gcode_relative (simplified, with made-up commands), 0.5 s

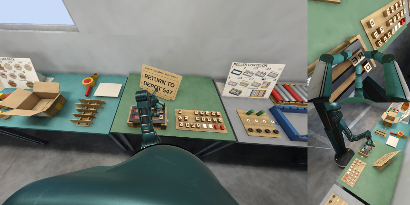R 491 89 931, 11 -53 -84, -76 -60 27, 38, tips 0 -28 152, 22 13 151, -25 14 152. Base. Camera 101 20 1554, 57 16 -81, 27 -96 0

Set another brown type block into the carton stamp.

G91 G1 X24.8 Y-63.6 Z19.9 A0.0 B0.0 C0.0 S39.7
M100 (middle) -0.4 -0.3 1.0
